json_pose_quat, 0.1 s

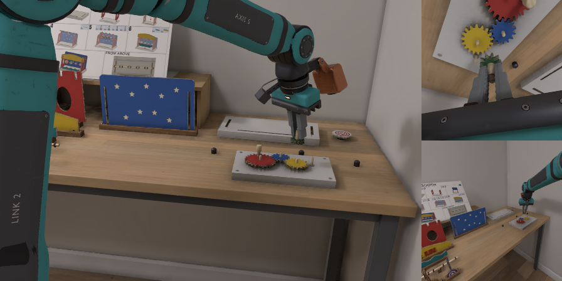R 688 -333 882, 25 -14 -96, 52 85 1, 11. Camera -252 -441 1210, 88 31 -36, 34 -94 2
{"arm": {"position": [0.688, -0.333, 0.882], "rotation": [0.142, 0.270, 0.952, -0.035], "gripper": 0.011}}

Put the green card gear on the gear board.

{"arm": {"position": [0.698, -0.362, 0.873], "rotation": [0.141, 0.273, 0.951, -0.038], "gripper": 0.000}}
